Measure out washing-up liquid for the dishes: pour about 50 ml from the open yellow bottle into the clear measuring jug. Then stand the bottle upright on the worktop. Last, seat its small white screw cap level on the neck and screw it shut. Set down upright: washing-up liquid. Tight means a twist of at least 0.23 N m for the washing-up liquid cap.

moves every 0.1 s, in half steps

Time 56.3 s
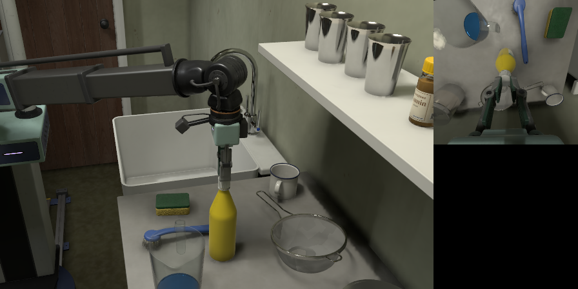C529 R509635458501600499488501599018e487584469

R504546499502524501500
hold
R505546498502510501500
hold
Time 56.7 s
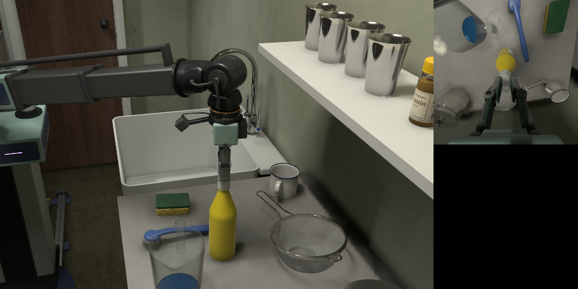C529 R509635458501600499496501600018e487584469

hold
hold
R505524498
R505502498
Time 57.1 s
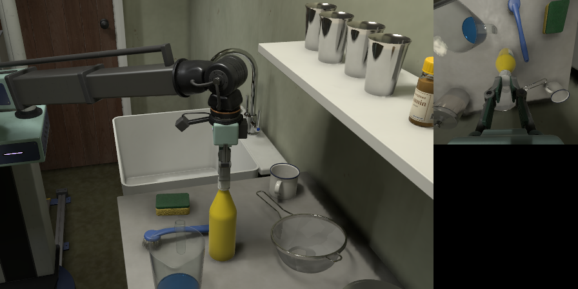C529 R509635458501600499497501600017e487584469

R503478499
R495452502502502501540
R469430516502502501540
R445428529500500500540
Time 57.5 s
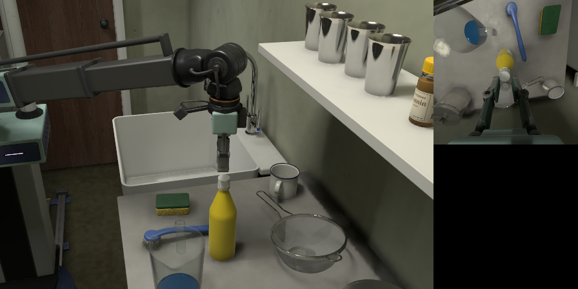C529 R507627459500600500498500600033e486578469

R426446539500500500540
R418464544500500500540
R422480539500500500533
R434488533
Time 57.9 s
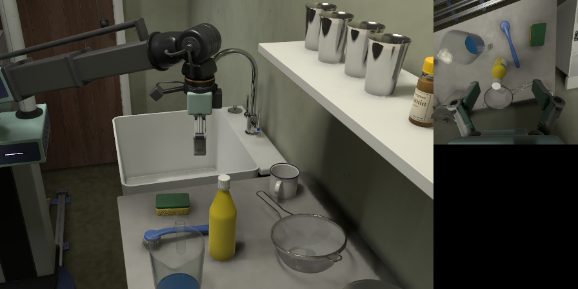C529 R492620467500600500498500600096e471571478

R458494521
hold
hold
R500500500
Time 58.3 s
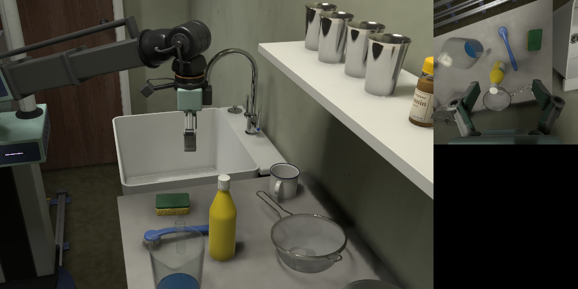C529 R490619468500600500498500600096e468571479

hold
hold
hold
hold
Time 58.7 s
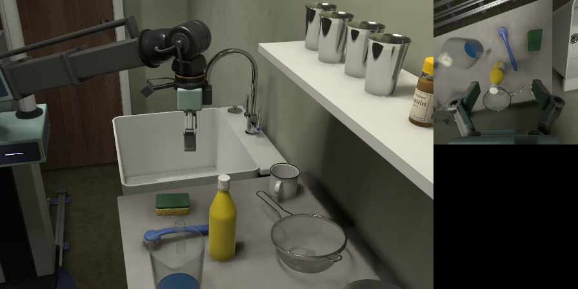C529 R489619468500600500498500600096e468570479

hold
hold
hold
hold
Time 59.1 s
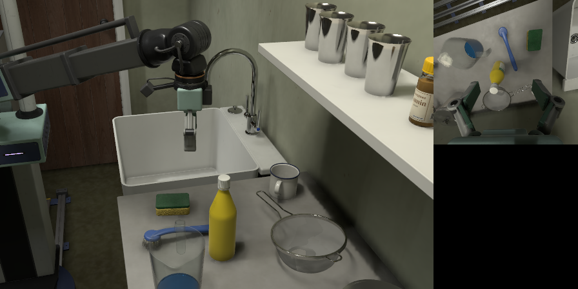C529 R489619468500600500498500600096e468570479

hold
hold
hold
hold
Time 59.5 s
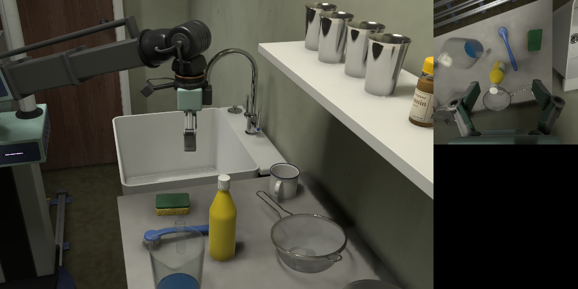C529 R489619468500600500498500600096e468571479

hold
hold
hold
hold
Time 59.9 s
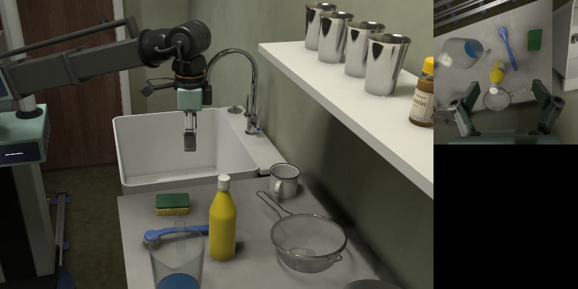C529 R489619468500600500498500600096e468571479

done
